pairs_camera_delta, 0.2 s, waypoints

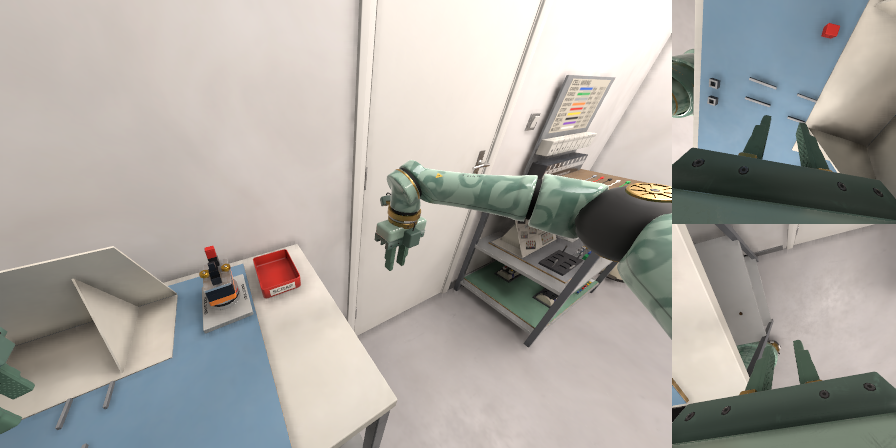R 148 96 563, 0 86 52, 87 -25 42, 27. L -433 241 298, 5 84 55, -57 -42 70, 36. Base. Head -8 31. Camera 498, 0 -86 -52

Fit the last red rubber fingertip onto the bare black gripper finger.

R: position x=+0 y=+0 z=+0 | L: position x=-60 y=+43 z=+1 rotation rx=-1.0 ry=-1.6 rz=+0.8
